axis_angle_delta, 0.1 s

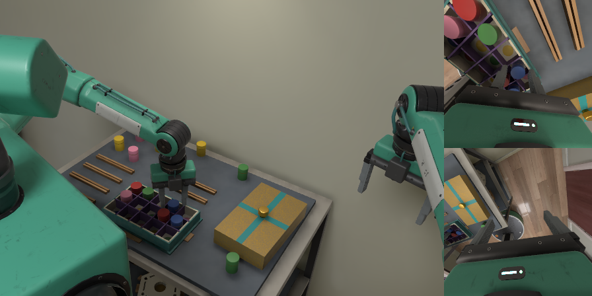R 647 -302 315, 0 0 -100, 0 -100 0, 110. L 509 187 68, 0 0 -100, 85 -53 0, 46. Base. Camera -39 -472 858, 61 55 -58, 70 -72 5

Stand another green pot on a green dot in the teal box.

right position: 0.0 0.0 0.0
left position: -0.1 -1.0 2.9; rotation: -0.44 -0.90 0.00 0.1
base: 0.0 0.0 0.0
